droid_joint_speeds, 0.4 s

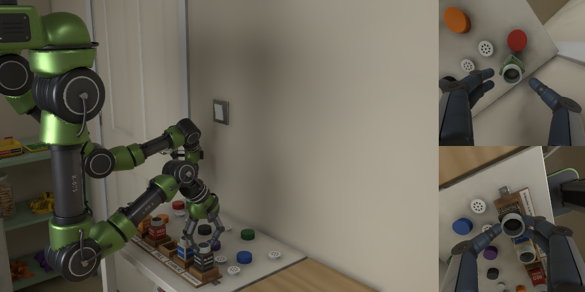R joints -5 -10 127 -13 -80 -162, 440 -214 950, -3 0 -100, -96 27 2, 31, tips 0 -24 145, 12 25 147, -12 23 146. L joints -7 32 73 -29 -78 -132, 698 202 956, -1 0 -100, 74 67 -1, 58, tips 0 38 145, 12 -37 147, -12 -37 147. Torso joints 689. Base. Camera -296 -1220 1596, 60 75 -27, 78 -62 -1

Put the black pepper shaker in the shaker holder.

[0.00, -0.01, -0.03, 0.00, 0.04, 0.01, 0.87, 0.000, 0.000, 0.000, 0.000, 0.000, 0.000, 0.000, 0.000, 0.000, 0.00, 0.00, 0.00, 0.00, 0.00, 0.00, 0.53, 0.000, 0.000, 0.000, 0.000, 0.000, 0.000, 0.000, 0.000, 0.000, 0.000, 0.000, 0.000, 0.000]
